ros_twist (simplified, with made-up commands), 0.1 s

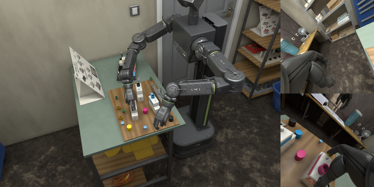R 539 170 103, -1 0 -100, 17 99 0, 81, tips 12 -11 103, 20 89 104, 5 90 106, -8 33 55, -18 32 50. L 469 485 233, 0 0 -100, -83 -56 0, 39, tips 13 -14 104, 20 -65 105, 5 -65 105, -8 -34 56, -18 -33 50. Base. Camera 719 1141 1127, -17 -71 -69, -95 30 -7

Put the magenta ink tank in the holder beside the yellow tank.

right_twist: {linear: {x: 0.000, y: 0.000, z: 0.000}, angular: {x: 0.00, y: 0.00, z: 0.00}}
right_gripper: {position: 0.080}
right_thumb: {thumb_x: 0.000, thumb_y: 0.000, thumb_z: 0.000}
right_index: {index_x: 0.000, index_y: 0.000, index_z: 0.000}
right_middle: {middle_x: 0.000, middle_y: 0.000, middle_z: 0.000}
right_ring: {ring_x: 0.000, ring_y: 0.000, ring_z: 0.000}
right_little: {little_x: 0.000, little_y: 0.000, little_z: 0.000}
left_twist: {linear: {x: 0.000, y: 0.000, z: 0.000}, angular: {x: 0.00, y: 0.00, z: 0.00}}
left_gripper: {position: 0.039}
left_thumb: {thumb_x: 0.000, thumb_y: 0.000, thumb_z: 0.000}
left_index: {index_x: 0.000, index_y: 0.000, index_z: 0.000}
left_middle: {middle_x: 0.000, middle_y: 0.000, middle_z: 0.000}
left_ring: {ring_x: 0.000, ring_y: 0.000, ring_z: 0.000}
left_little: {little_x: 0.000, little_y: 0.000, little_z: 0.000}
cmd_vel: {linear: {x: 0.000, y: 0.000}, angular: {z: 0.00}}
